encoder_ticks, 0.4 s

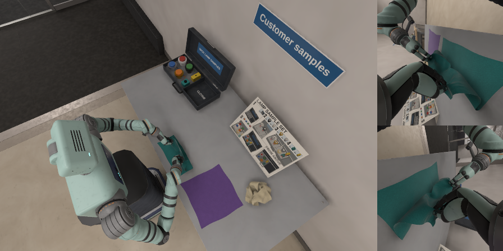R joints 13 28 -29 126 56 -77 -33, 401 -80 83, 61 0 -79, 0 100 0, 0, tips 14 37 103, 18 47 105, 3 44 104. L joints 14 27 -29 126 57 -78 -34, 402 78 83, 61 0 -79, 1 100 0, 0, tips 13 -35 102, 17 -46 104, 4 -45 104. Torso joints 296. Base. Camera 299 -368 1207, 21 38 -90, 86 -51 -2
2202,2368,1716,3482,2691,1175,1671,0,14,37,103,18,47,105,3,44,104,2203,2358,1721,3478,2697,1166,1660,0,13,-35,102,17,-46,104,4,-45,104,296,0,0,2048

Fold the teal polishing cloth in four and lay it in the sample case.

2295,2366,1741,3407,2791,1124,1699,0,14,47,98,17,37,101,3,42,103,2300,2358,1741,3404,2792,1112,1705,0,14,-44,99,17,-39,101,4,-43,103,296,0,0,2048
